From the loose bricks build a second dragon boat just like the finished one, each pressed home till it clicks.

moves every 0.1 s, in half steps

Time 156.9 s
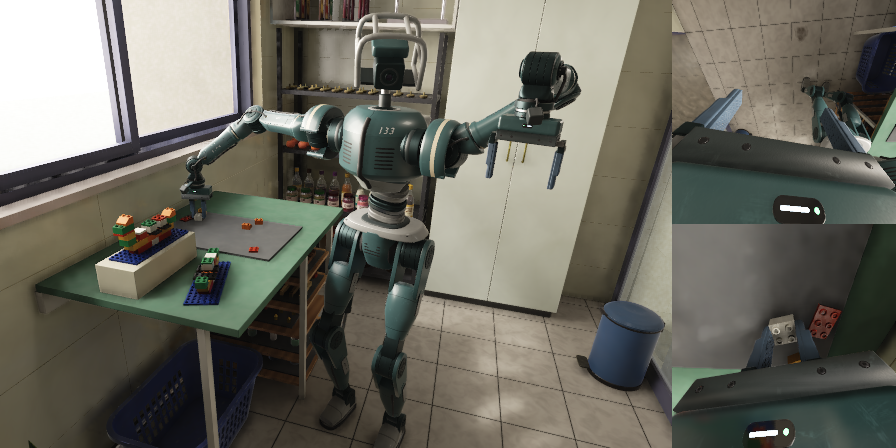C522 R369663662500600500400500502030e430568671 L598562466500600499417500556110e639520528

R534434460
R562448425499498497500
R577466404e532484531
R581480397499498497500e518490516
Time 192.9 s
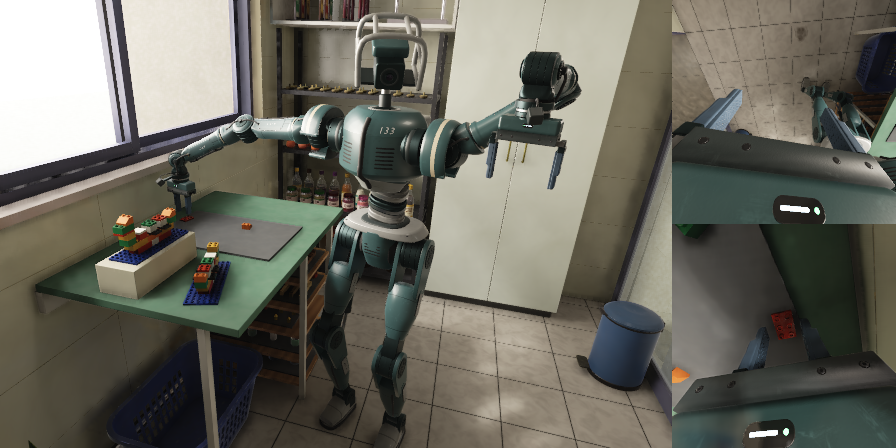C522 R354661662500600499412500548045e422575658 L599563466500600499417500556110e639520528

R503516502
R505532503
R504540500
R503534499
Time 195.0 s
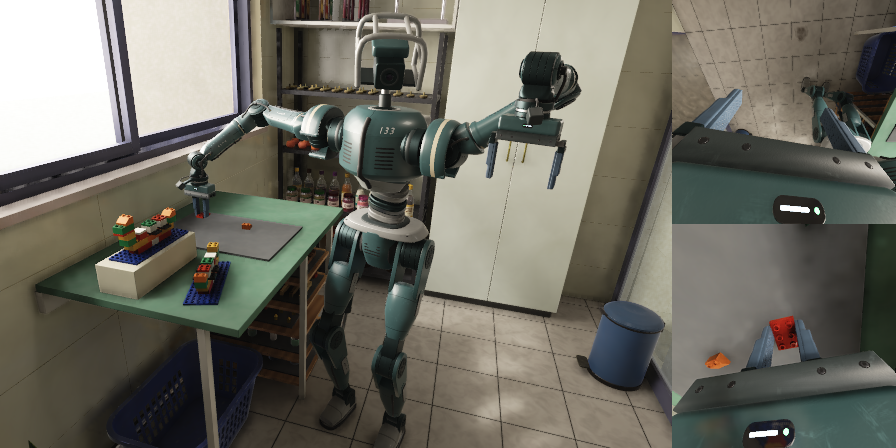C522 R379657644499600500406499535031e434562675 L599562466500600499417500556110e639520528

R577480399498482496500
R568480391499482497500
R557478387499480497500
R549478385498480499500
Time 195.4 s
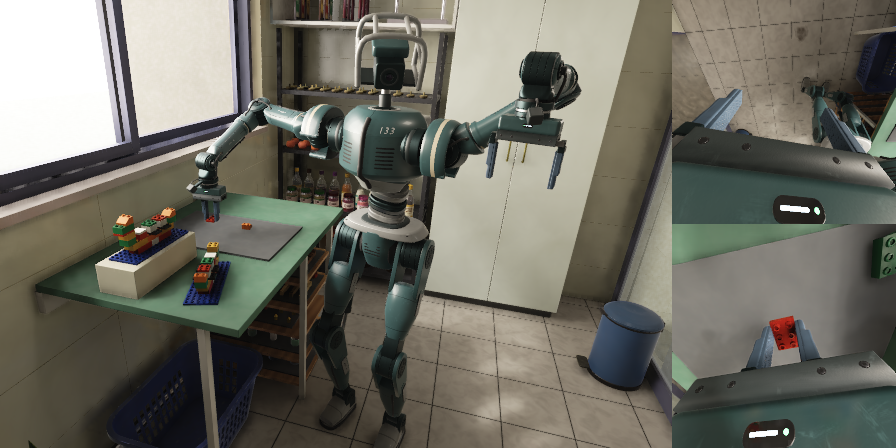C522 R393652622500600500402500522031e433561674 L599563466500600499417500556110e639520528

R540478384500482500500
R532478381500482500500
R528478379500482500500
R528478379500482500500
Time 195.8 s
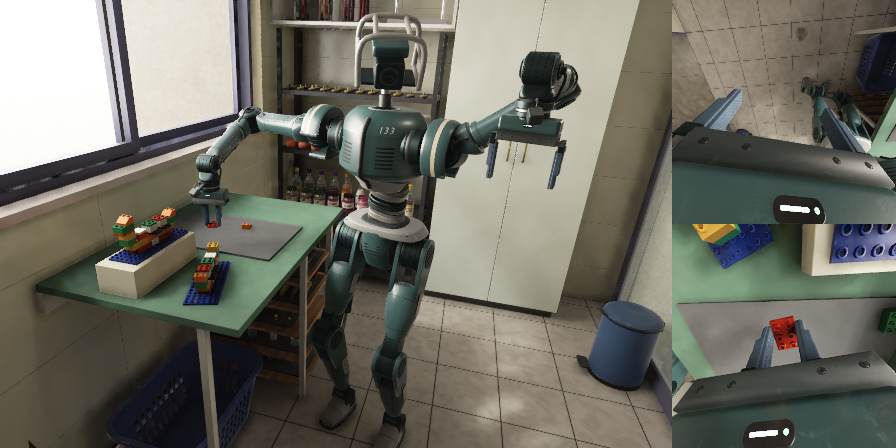C522 R401647597500600500400500508031e425569664 L599562466500600499417500556110e639520528

R528480379498482499500
R528484379498482499500e463540407
R525496396500484500500e470528414
R517512426500488500500e482524433
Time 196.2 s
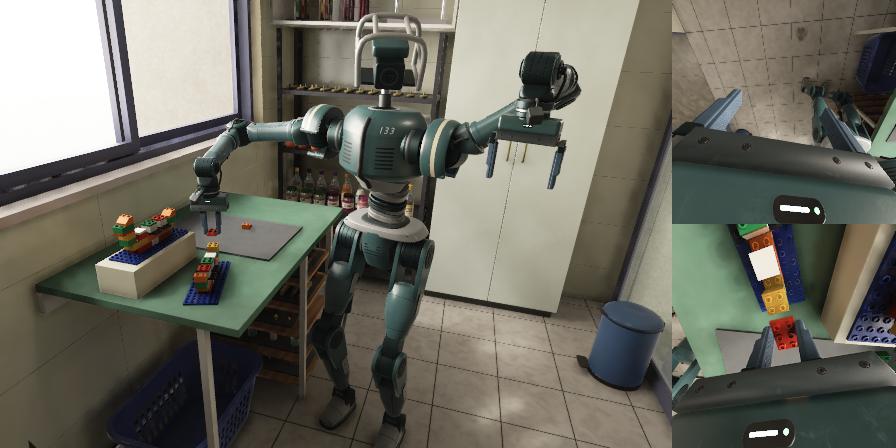C522 R407644572500600500400500496031e417577645 L599563465500600499417500556110e639521528

R511520458500492500500
R505516484
hold
R499502502
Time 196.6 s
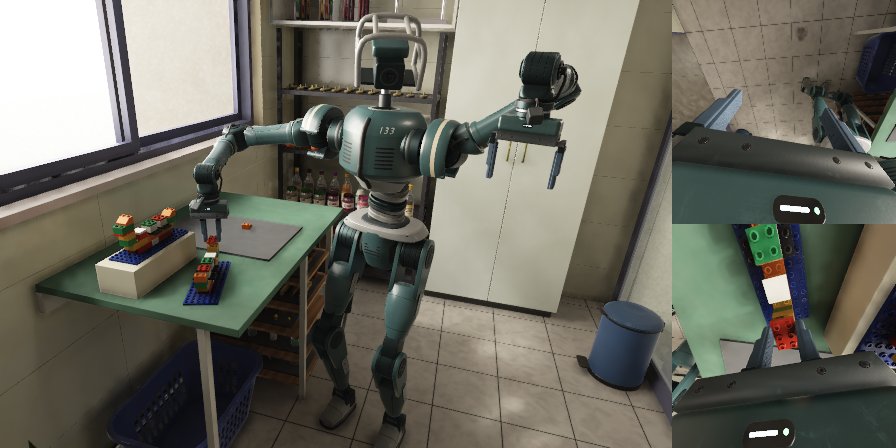C522 R408647566500600500400500492031e416580640 L599562466500600499417500556110e639520528

hold
hold
hold
R500504500
R499508502
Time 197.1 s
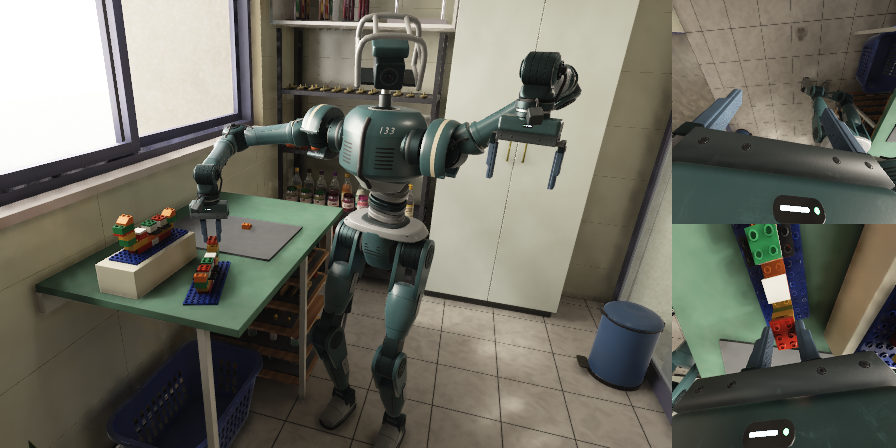C522 R408648567500600500400500492031e416580640 L599563466500600499417500556110e639520528

R499510502
R500512500
R501516498
R503520499
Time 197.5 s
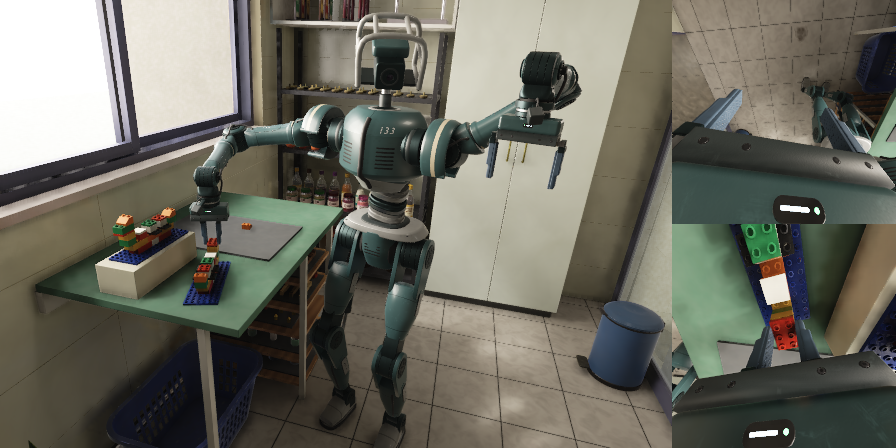C522 R408650567500600500400500492031e416581640 L599562466500600499417500556110e639520528

R503520499501500498500
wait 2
R502508501
R502502501501500498511
R502500501
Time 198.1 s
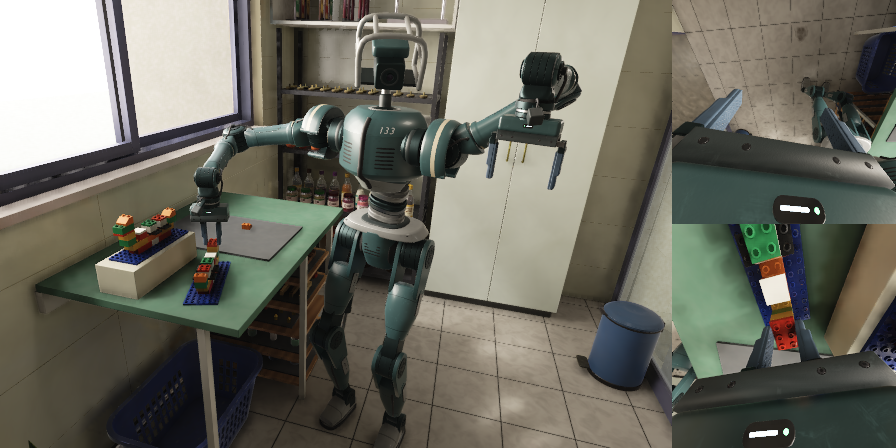C522 R408650567500600500400500492033e416581640 L599563466500600499417500556110e639521528

hold
hold
R500496500
R500478512
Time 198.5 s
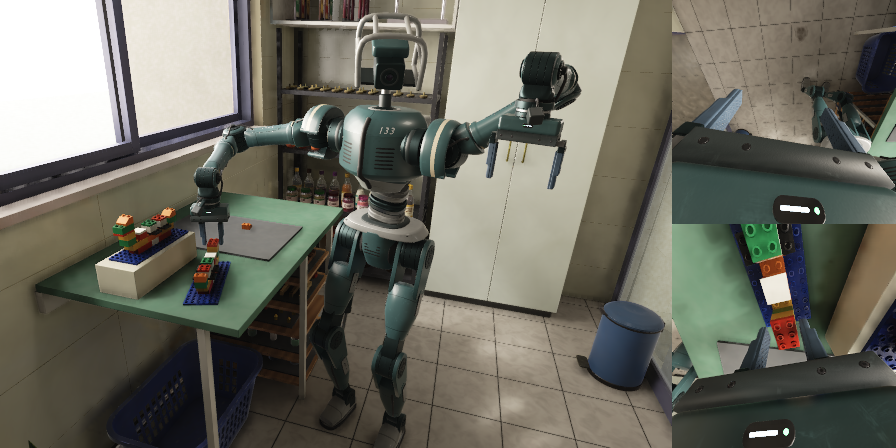C522 R408650567500600500400500492042e416581640 L599562466500600499417500556110e639520528

R501462529498502499500
R505470566498504499500
R506488602500506500500
R501504618500506500500
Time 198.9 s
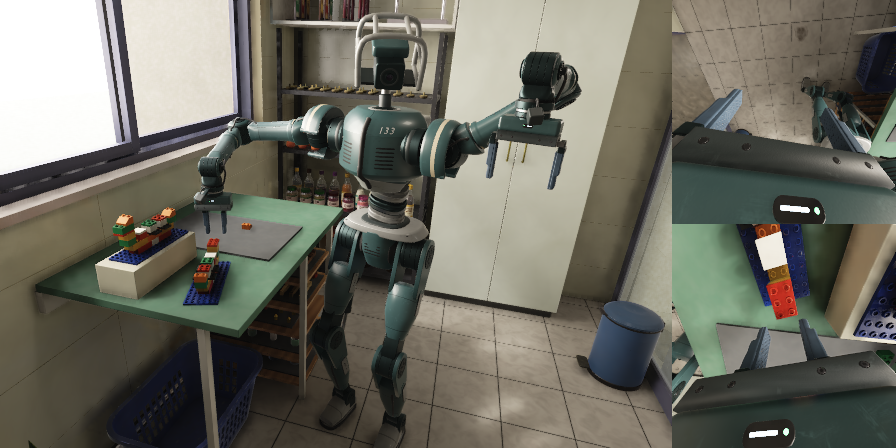C522 R409644580500600500400500495042e420575653 L599563465500600499417500556110e639520528

R492512617500506500503
R472516609501508498500
R448518602501508498500
R423520584500508500500
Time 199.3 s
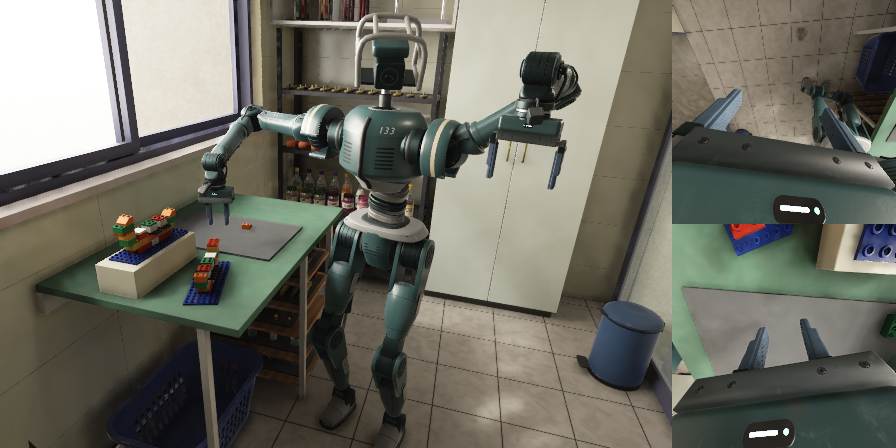C522 R403647603500600500400500500045e428565669 L599563466500600499417500556110e639520528

R407522570500508500500
R395520551502508501500
R388518538502508501500
R386518527501508503500
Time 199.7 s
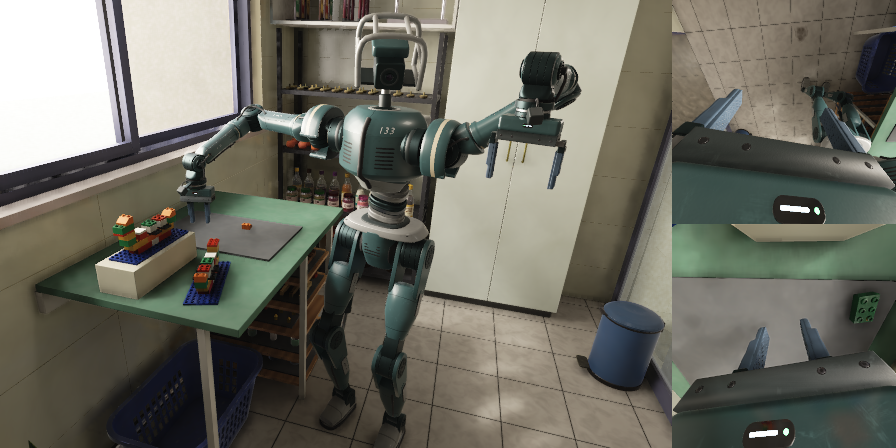C522 R382651616501600500400501506045e427567667 L599562466500600499417500556110e639520528

R385518524501508503500
R387522521501506503500
R394524518501506503500
R419532514e472540427
